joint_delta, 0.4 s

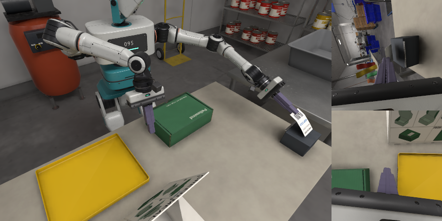R joints 124 13 -126 74 -62 67 49, 594 -96 183, 26 0 -97, 0 -100 0, 0. L joints 78 55 -86 57 -135 15 -44, 773 536 150, 93 15 -34, -34 -5 -94, 0. Torso joints 283. Base. Camera 1083 -310 734, -66 37 -65, 48 88 1

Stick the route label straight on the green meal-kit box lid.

R501499499502499499502500 L485546563671387620600499 B500500500
